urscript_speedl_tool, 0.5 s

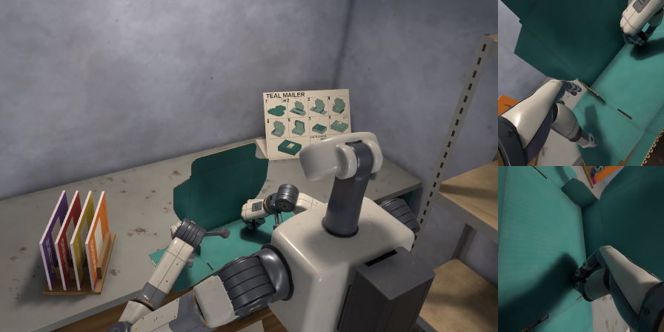R 90 1062 1268, 2 92 39, -100 -1 8, 0, tips 12 31 123, 21 41 122, 6 43 122, -10 43 56, -22 42 51. L -110 1005 1076, -4 98 17, 20 17 -96, 96, tips 15 12 122, 24 -106 124, 7 -106 125, -10 -40 66, -21 -39 60. Base. Camera 1923, 4 54 84, 100 -8 0

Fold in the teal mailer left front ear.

speedl(in_tool([0.000, 0.000, 0.000, 0.00, 0.00, 0.00]), a=5) # right
rq_move(255) # right
set_thumb([0.000, 0.000, 0.000]) # right
set_index([0.000, 0.000, 0.000]) # right
set_middle([0.000, 0.000, 0.000]) # right
set_ring([0.000, 0.000, 0.000]) # right
set_little([0.000, 0.000, 0.000]) # right
speedl(in_tool([-0.022, 0.052, -0.042, 0.00, 0.06, 0.35]), a=5) # left
rq_move(0) # left
set_thumb([0.000, 0.000, 0.000]) # left
set_index([0.000, 0.000, 0.000]) # left
set_middle([0.000, 0.000, 0.000]) # left
set_ring([0.000, 0.000, 0.000]) # left
set_little([0.000, 0.000, 0.000]) # left
set_base([0.000, 0.000, 0.000])
